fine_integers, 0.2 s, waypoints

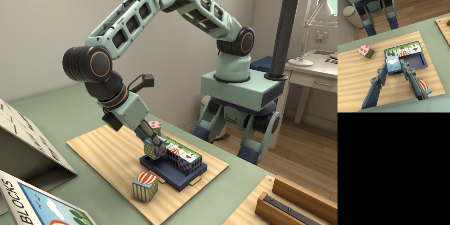R 527 65 93, -50 0 -87, 0 100 0, 44. Base. Camera 860 475 453, -62 -64 -46, -71 71 -2
52714,6547,9285,1,-26187,54,4360,0,0,0

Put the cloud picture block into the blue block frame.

52514,6534,7585,-6,-26217,56,3188,-15,-21,0
